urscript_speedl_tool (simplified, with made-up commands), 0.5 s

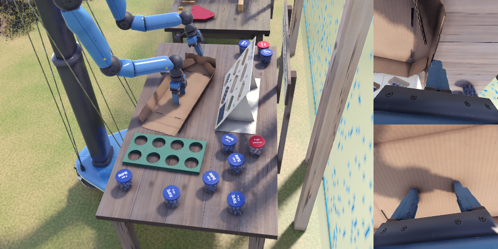R -126 1289 1487, 0 100 0, 37 0 93, 74. L -7 1212 1758, 29 95 -10, 35 -1 94, 0. Base. Camera 1304, -5 71 70, 100 7 0

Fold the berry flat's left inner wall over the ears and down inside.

right: speedl(in_tool([0.000, 0.000, 0.000, 0.00, 0.00, 0.00]), a=5)
right: rq_move(50)
left: speedl(in_tool([0.011, -0.097, -0.018, 0.01, 0.00, 0.00]), a=5)
left: rq_move(141)
set_base([0.000, 0.000, 0.000])
